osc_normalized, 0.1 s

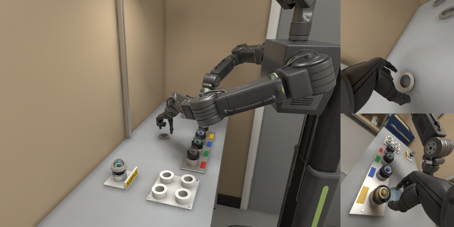R 367 -204 97, 1 0 -100, 52 85 0, 19, tips 13 17 104, 13 60 105, 6 37 53, -9 35 47, -18 35 43. L 541 -141 48, -1 0 -100, -80 61 1, 45, tips 13 0 104, 13 -79 105, 6 -36 62, -8 -34 55, -18 -33 50. Base. Camera 376 892 547, 13 -92 -37, -99 -14 1

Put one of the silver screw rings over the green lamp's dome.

[-0.011, 0.015, -0.002, -0.002, -0.003, 0.005, 0.90, 0.000, 0.000, 0.000, 0.000, 0.000, 0.000, 0.000, 0.000, 0.000, 0.000, 0.000, 0.000, 0.000, 0.000, 0.000, 0.007, -0.006, -0.012, 0.000, 0.000, 0.000, -0.10, 0.000, 0.000, 0.000, 0.000, 0.000, 0.000, 0.000, 0.000, 0.000, 0.000, 0.000, 0.000, 0.000, 0.000, 0.000, 0.000, 0.000, 0.000]
